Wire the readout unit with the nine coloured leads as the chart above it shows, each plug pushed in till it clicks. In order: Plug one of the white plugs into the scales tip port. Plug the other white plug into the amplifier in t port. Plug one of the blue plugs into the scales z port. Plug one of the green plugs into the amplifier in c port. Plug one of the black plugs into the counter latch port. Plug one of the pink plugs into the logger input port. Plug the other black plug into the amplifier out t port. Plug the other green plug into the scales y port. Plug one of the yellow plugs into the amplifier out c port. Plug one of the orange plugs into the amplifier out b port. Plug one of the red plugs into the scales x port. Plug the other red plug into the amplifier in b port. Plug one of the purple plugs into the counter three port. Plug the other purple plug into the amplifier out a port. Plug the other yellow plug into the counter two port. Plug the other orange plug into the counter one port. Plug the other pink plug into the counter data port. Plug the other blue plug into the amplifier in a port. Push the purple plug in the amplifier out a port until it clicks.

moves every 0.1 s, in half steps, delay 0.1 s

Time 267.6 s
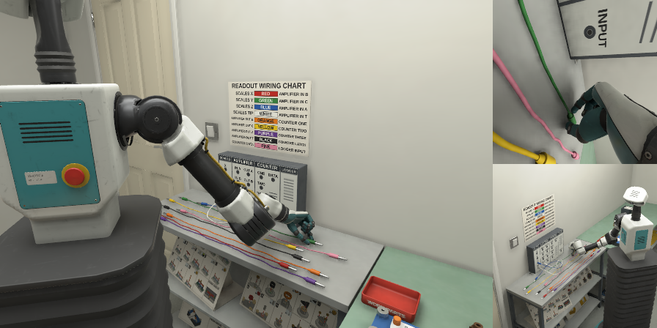C515 R556645499556573461558498581009t514530624i515564626m506543574r490540566l479539560e502586422

hold
Ri501494500
Rt501504500i501492499
Rt501504500i501491499
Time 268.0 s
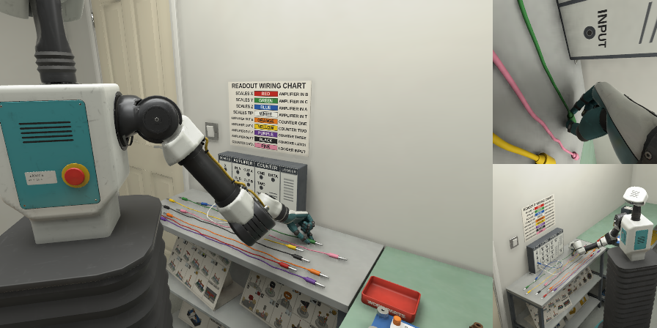C515 R556645500556573462558498581005t514533624i515561626m506543574r490540566l479539560e502586422

Rt500502500i501491499
Rt501503499i501492498
Rt501510497i502487495m500500498r500500498l500500498
Rt502516494i503481492m500500497r500500497
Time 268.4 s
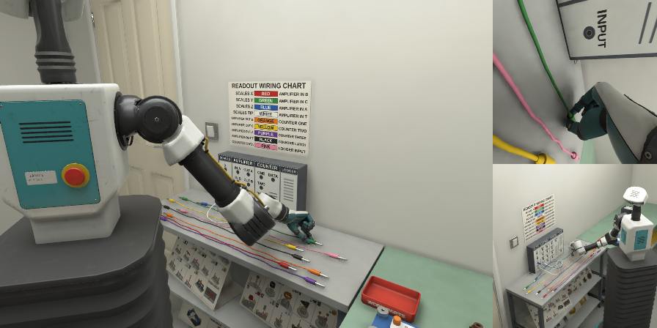C515 R556645500557573462558497581003t514534624i515559627m506543574r490540566l479539560e502586422

Rt502517494i503480492m500500497l501500497
Rt502517494m500500497r500500497
Ri504480492m500500497r500500497l501500497
R498496496m500500497r500500497
